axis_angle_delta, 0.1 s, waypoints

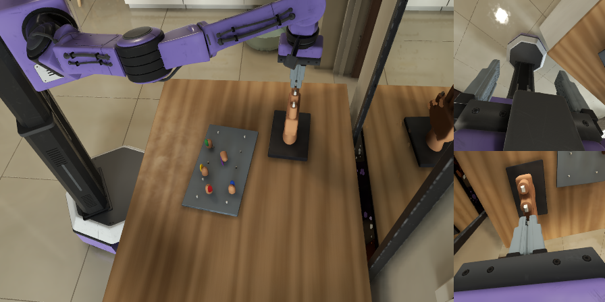R 577 -491 1058, 0 0 -100, -83 56 0, 4. L 422 27 1209, 0 0 -100, 0 -100 0, 94. Base. Camera 179 -1066 1716, 19 56 -81, 91 -40 -6

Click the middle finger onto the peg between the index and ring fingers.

right position: 0.0 0.0 -1.6; rotation: 0.69 0.73 -0.02 0.4; gripper: 0.0
left position: 0.1 -0.1 -0.1
base: 0.1 0.0 0.0
